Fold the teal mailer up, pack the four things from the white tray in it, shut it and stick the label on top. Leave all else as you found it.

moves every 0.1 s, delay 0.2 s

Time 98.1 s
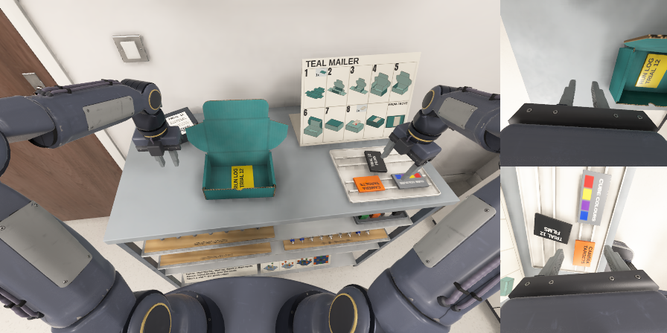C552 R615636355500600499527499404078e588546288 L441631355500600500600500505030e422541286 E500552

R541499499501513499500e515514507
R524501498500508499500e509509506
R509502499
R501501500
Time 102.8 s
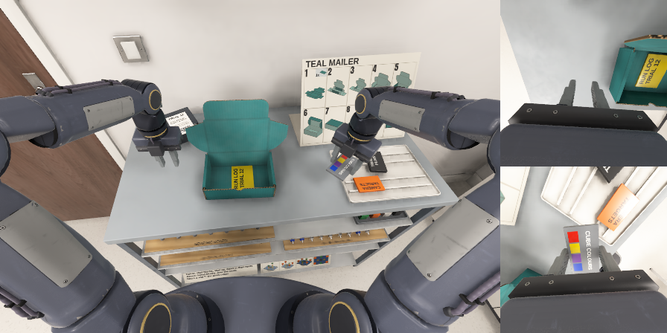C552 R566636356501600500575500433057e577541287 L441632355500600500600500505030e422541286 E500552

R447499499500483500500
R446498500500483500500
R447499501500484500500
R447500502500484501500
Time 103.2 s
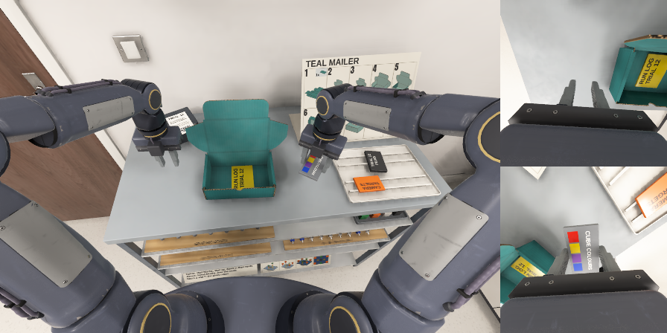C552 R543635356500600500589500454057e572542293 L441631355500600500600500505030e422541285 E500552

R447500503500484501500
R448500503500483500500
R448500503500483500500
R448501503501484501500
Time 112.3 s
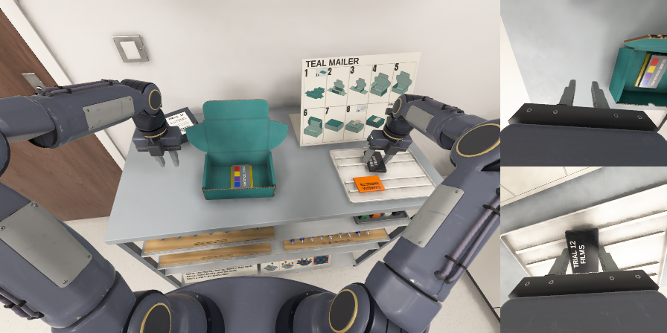C552 R610655376500600500600500492054e596565305 L441631355500600500600500505030e422541285 E500552

R463466490
R455474488500498500500
R451477487
R452479486500498500500
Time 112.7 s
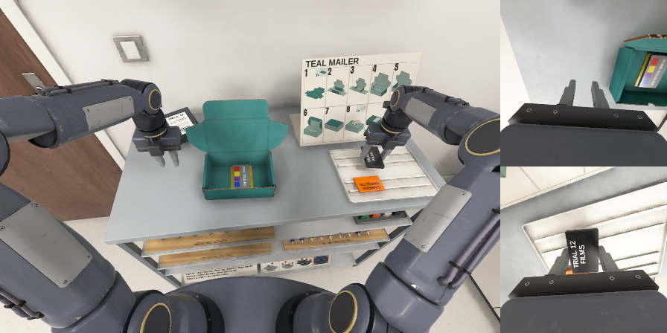C552 R599645373500600500600500493054e590555300 L441631355500600500600500505030e422541285 E500552

R450483486500498501500
R449488486500498501500
R448493486e489492496
R448496486499498500500
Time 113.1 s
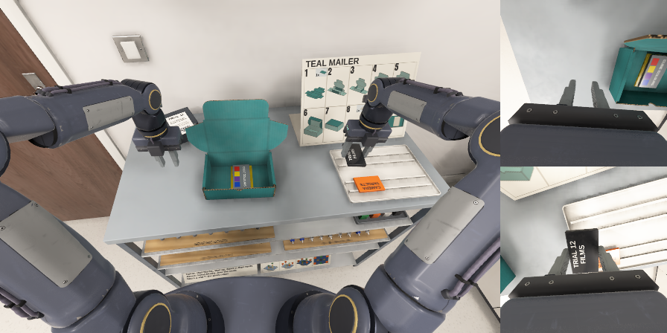C552 R578637367500600500600500496054e584548294 L441631355500600500600500505030e422541285 E500552

R447498485
R447498485500498500500
R446498485500498501500
R447498486500498501500
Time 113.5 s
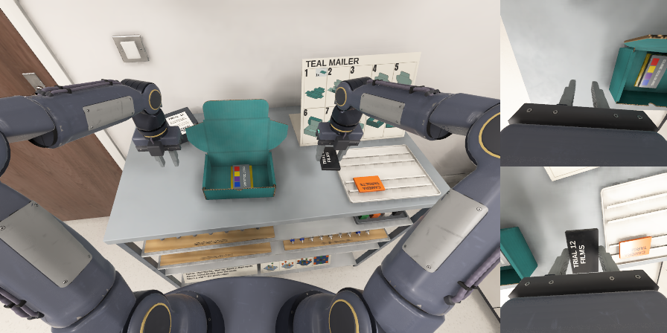C552 R556636362500600500600500498054e578545294 L441631355500600500600500505030e422541285 E500552

R446499489500498501500
R446499493500498500500
R447500498500498500500
R445500502
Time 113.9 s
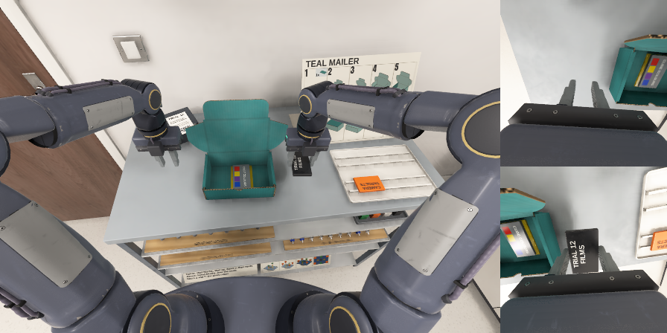C552 R533635357500600500600500501054e570544297 L441631355500600500600500505030e422541286 E500552

R446500504500498500500
R446500504e471512522
R449501503501498501500
R455502503501498501500
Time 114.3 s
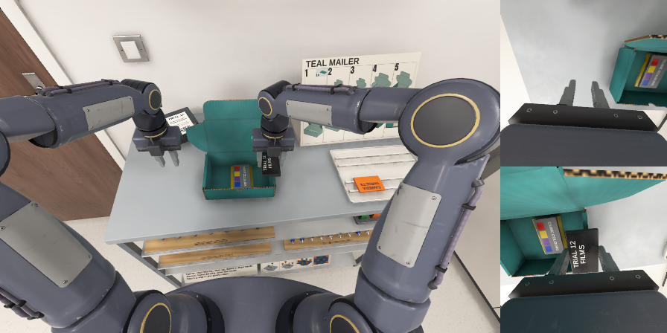C552 R510636358501600499600499504054e558548306 L441631355500600500600500505030e422541285 E500552

R470504501
R487506500
R497504500
hold
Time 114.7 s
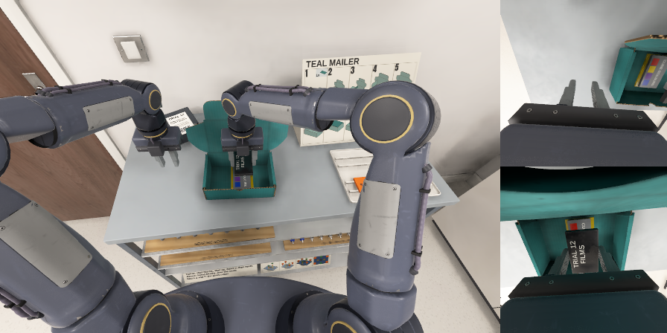C552 R494637359500600500600500506054e549552311 L441632355500600500600500505030e422541285 E500552

R501499499
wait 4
R502499499
hold
hold
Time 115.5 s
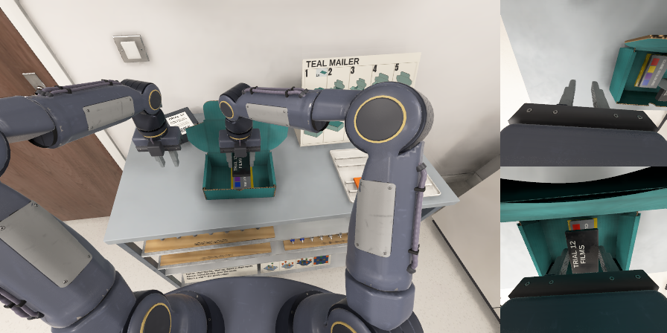C552 R493638359500600500600500506054e549552311 L441632355500600500600500505030e422541285 E500552

hold
R501515499
R501530499
R501532499
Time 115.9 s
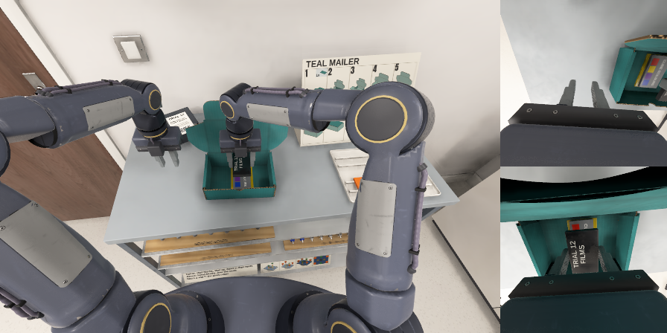C552 R494639360500600500600500506054e549553312 L441632355500600500600500505030e422541285 E500552

R500525499
R500517499
R501511499500500500514
R501505499500500500513
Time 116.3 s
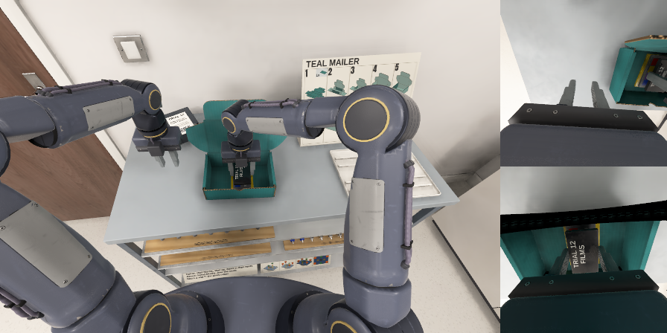C552 R494651359500600500600500506054e547556315 L441632355500600500600500505030e422541285 E500552

hold
hold
hold
hold
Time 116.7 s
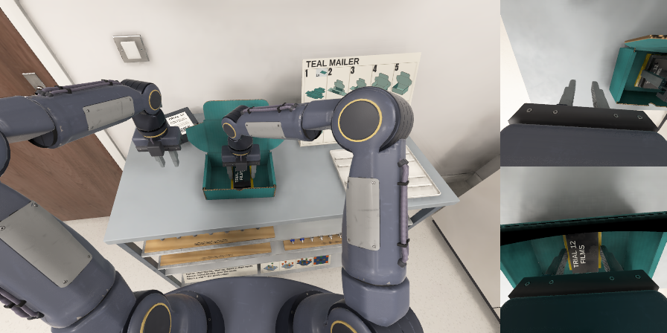C552 R494654359500600500600500506067e547557316 L441632355500600500600500505030e422541285 E500552

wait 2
R501478500
R502457500500501500509
R508455499500503500500
R517468498500507500500
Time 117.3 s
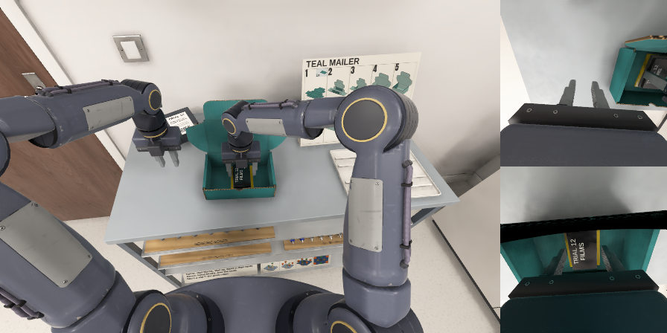C552 R494645360500600500600500505067e548554313 L441632355500600500600500505030e422541285 E500552

R530482497500513500500
R539493496500516500500
R544498495500518500500e526491486
R544499495500518500500
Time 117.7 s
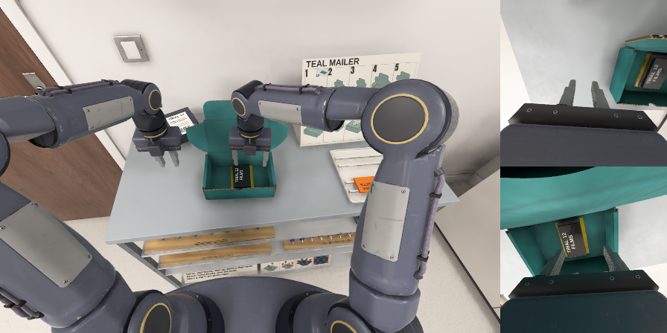C552 R505636359500600500599500489076e555548306 L441632355500600500600500505030e422541285 E500552

R544498495500519500500
R543498495500518500500
R544498495500518500500
R544499495500519500500
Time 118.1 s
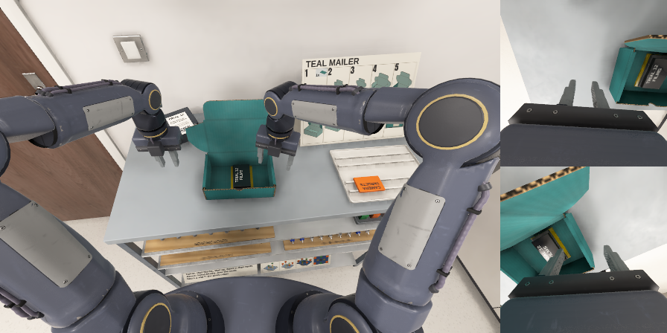C552 R524635357500600500593500462076e565544299 L441632355500600500600500505030e422541286 E500552

R542499496500518500500
R543500497500518500500
R544501497500518500500
R544501496500519500500
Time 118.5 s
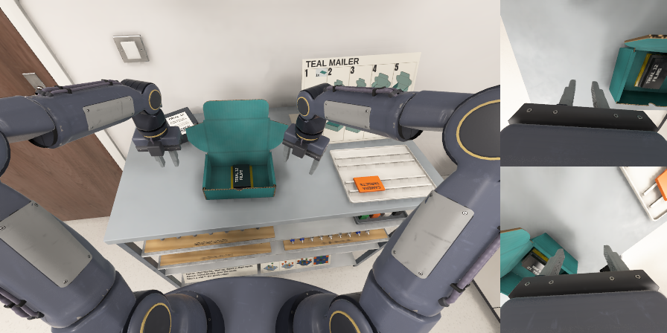C552 R542635356500600500579501439076e572541292 L441632355500600500600500505030e422541286 E500552

R544500496500519500500
R544500497500518500500
R544501497499518499500
R543500497500518499500
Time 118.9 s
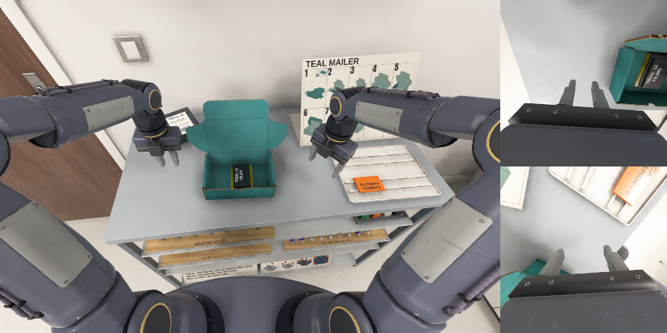C552 R561636355499600500559501420076e576540287 L441632355500600500600500505030e422541286 E500552

R544499497500519500500
R543498497500519500500
R544498497500518500500
R543498497500518500500
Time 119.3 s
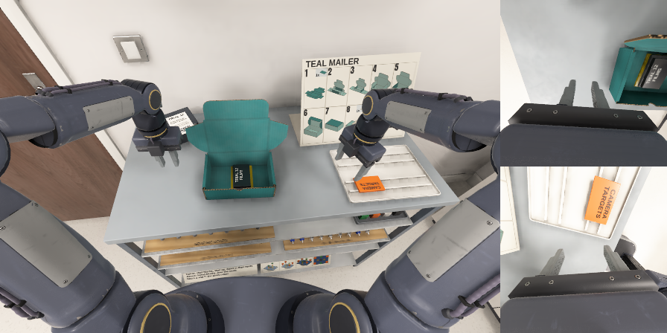C552 R579636354500600500535500406076e579541284 L441631355500600500600500505030e422541286 E500552

R537498496500516499500
R532499497500514499500
R519500498500508500500
R508502499500503500500
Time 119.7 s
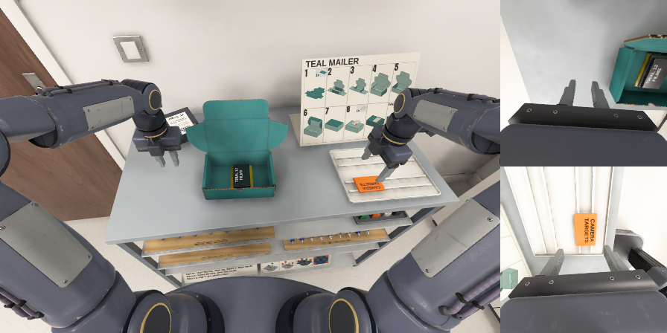C552 R595635353500600500512500401076e582542284 L441631355500600500600500505030e422541286 E500552

hold
R500500499
hold
hold
hold
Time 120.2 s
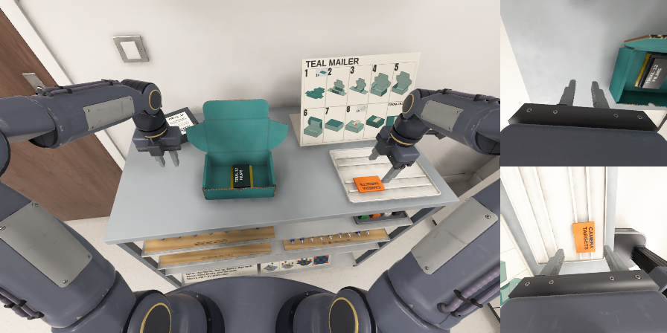C552 R597636353500600500509500400076e582542284 L441631355500600500600500505030e422541286 E500552

hold
R499499499
R498499499
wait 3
R500519498500501500500
R500538498
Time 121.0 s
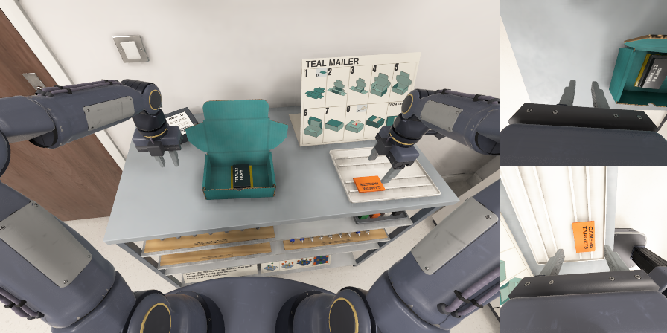C552 R597636353500600500509500400076e582542284 L441631355500600500600500505030e422541286 E500552

R500541498e507512517
R500533498
R500521498
R499512499
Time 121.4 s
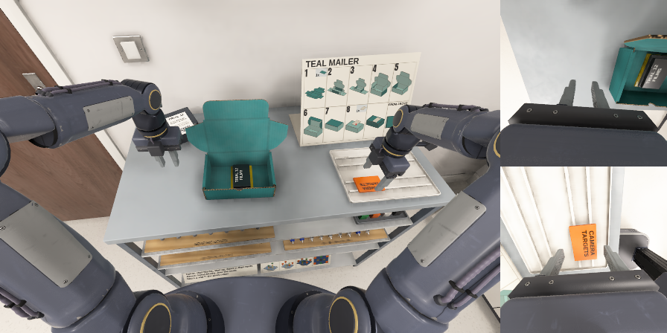C552 R597650352500600499508499400076e585546290 L441631355500600500600500505030e422541285 E500552

R500505499
R500502499
hold
R499499499500500500475
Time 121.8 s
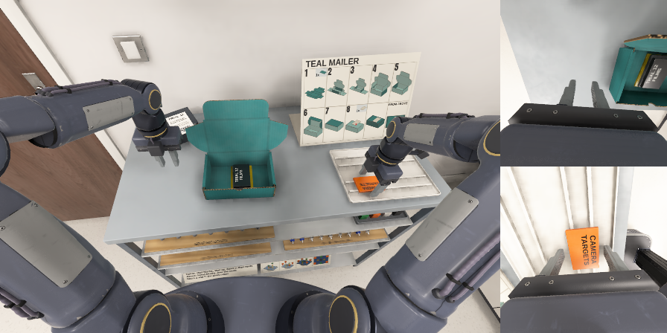C552 R597655352500600500508500400076e585547292 L441631355500600500600500505030e422541285 E500552

hold
R500499499
hold
hold
hold
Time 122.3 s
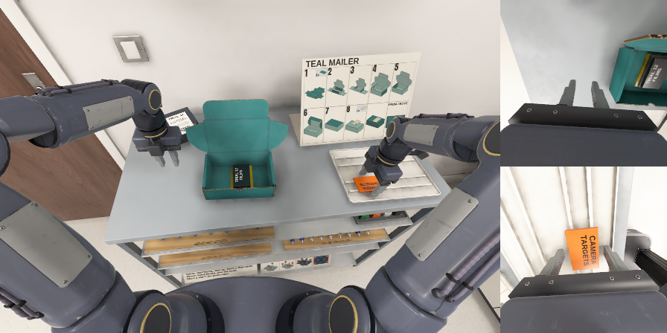C552 R597655352500600499508500400064e585547292 L441631355500600500600500505030e422541286 E500552

hold
hold
R500499500501500500495
hold
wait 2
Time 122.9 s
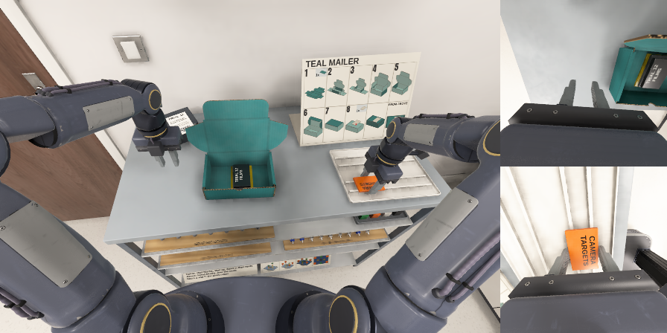C552 R597655352500600500508500400055e585547292 L441631355500600500600500505030e422541286 E500552

R491484499500497500500
R482470500500492500500
R471468501500487500500
R465475501499484500500
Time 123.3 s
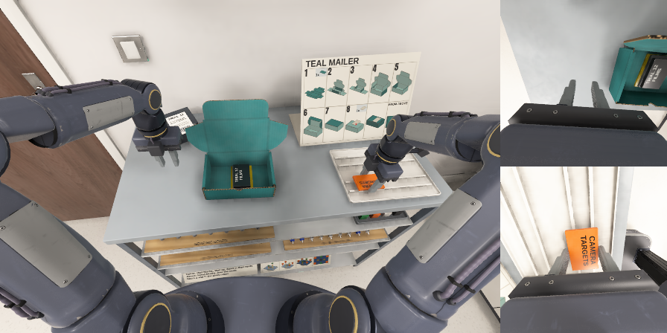C552 R593649352500600501514501401055e583545289 L441631355500600500600500505030e422541285 E500552

R461479501499482500500
R460480501500481500500
R460483502500482500500
R458486502500482500500
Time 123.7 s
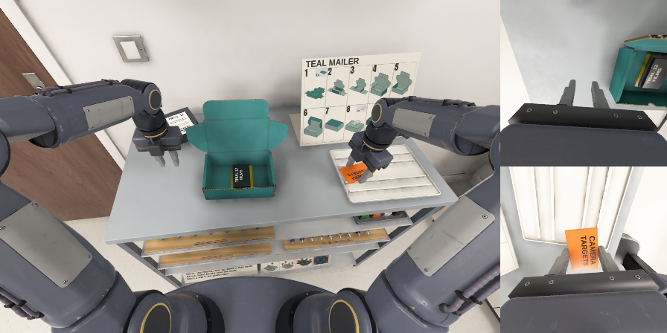C552 R578640353500600500538500408055e580541285 L441631355500600500600500505030e422541286 E500552

R458492502500482500500
R457496502500482500500
R456498502500482500500
R455498502500482501500
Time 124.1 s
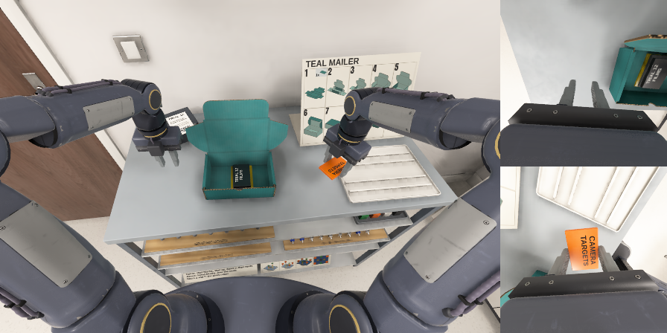C552 R560636355500600500561500421055e576541287 L441631355500600500600500505030e422541286 E500552

R456498502500482501500
R457498502500482500500
R456499502501481500500
R455499502501481501500e488507517
